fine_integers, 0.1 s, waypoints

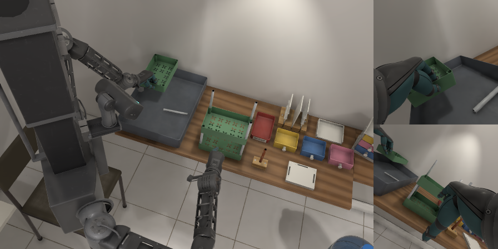R 576 -38 150, 32 37 -87, 54 68 49, 71, tips 16 -12 123, 15 105 124, 7 44 74, -10 41 66. L 482 498 132, 42 2 -91, -70 -63 -34, 0, tips 15 -41 124, 21 -54 126, 4 -51 125, -13 -49 121. Base. Camera 61 -747 1500, 28 55 -79, 92 -38 6
57620,-3781,15006,9540,27052,7049,7109,1563,-1171,12298,1510,10479,12400,669,4396,7380,-980,4064,6604,48177,49817,13222,-26023,12416,-5698,0,1529,-4075,12391,2090,-5357,12559,414,-5142,12470,-1283,-4861,12101,0,0,0

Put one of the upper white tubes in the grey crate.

57625,-3774,15012,9575,27141,6944,7119,1519,-1129,12308,1534,10561,12355,670,4384,7311,-984,4085,6539,47705,49945,10174,-25938,12460,-5804,0,1987,-7771,10285,1871,-2623,11050,456,-4523,12150,-1181,-4421,11870,5,-3,-6
